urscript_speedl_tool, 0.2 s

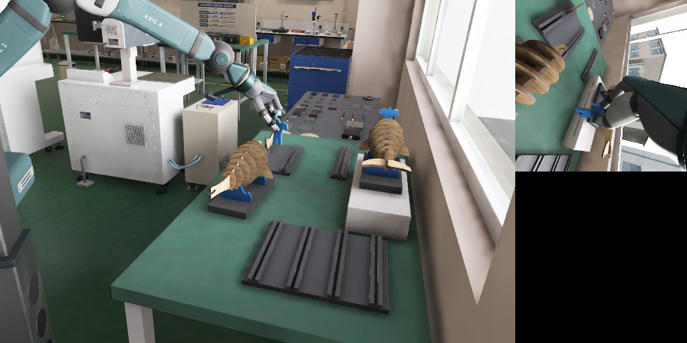R 64 312 1028, 48 82 -32, 56 -1 83, 0, tips 15 35 125, 17 52 126, 7 43 67. Base. Camera 541, 1 40 92, 100 -3 0

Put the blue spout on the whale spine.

speedl(in_tool([0.000, 0.000, 0.000, 0.00, 0.00, 0.00]), a=5)
rq_move(254)
set_thumb([0.000, 0.000, 0.000])
set_index([0.000, 0.000, 0.000])
set_middle([0.000, 0.000, 0.000])
set_base([0.000, 0.000, 0.01])
